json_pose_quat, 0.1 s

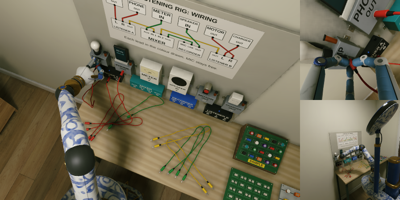R 666 272 249, 90 -5 -44, -44 4 -90, 9, tips 0 -11 131, 11 8 131, -12 7 131. Base. Camera 199 -172 1282, 35 13 -93, 38 -92 1
{"arm": {"position": [0.666, 0.272, 0.249], "rotation": [0.367, -0.578, 0.623, -0.379], "gripper": 0.009, "thumb": [0.000, -0.011, 0.131], "index": [0.011, 0.008, 0.131], "middle": [-0.012, 0.007, 0.131]}, "base": [0.000, 0.000, 0.000]}

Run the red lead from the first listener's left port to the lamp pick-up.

{"arm": {"position": [0.669, 0.269, 0.250], "rotation": [0.367, -0.578, 0.622, -0.380], "gripper": 0.000, "thumb": [0.000, -0.011, 0.132], "index": [-0.004, 0.000, 0.119], "middle": [0.005, 0.003, 0.120]}}
